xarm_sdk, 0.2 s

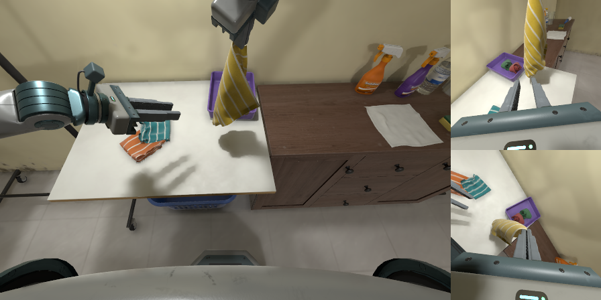R 575 -34 1214, 58 0 -81, 63 -63 45, 2. L 518 150 1050, 50 -67 -55, -80 -60 0, 31. Base. Head 0 56. Camera 126 2 1444, 56 0 -83, 0 -100 0
right.set_servo_cartesian([575.5, -34.1, 1213.7, 150.9, -21.6, 56.7])
right.set_gripper_position(11)
left.set_servo_cartesian([518.4, 149.5, 1050.4, 180.0, -56.7, -53.4])
left.set_gripper_position(209)
base.move(0.0, 0.0, 0.0)
head.move(0.0, 56.0)

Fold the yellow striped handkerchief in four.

right.set_servo_cartesian([578.0, -33.1, 1214.9, 156.6, -25.7, 46.4])
right.set_gripper_position(0)
left.set_servo_cartesian([518.4, 149.6, 1050.4, 180.0, -56.7, -53.4])
base.move(-0.1, -0.1, 0.0)
head.move(0.2, 55.8)
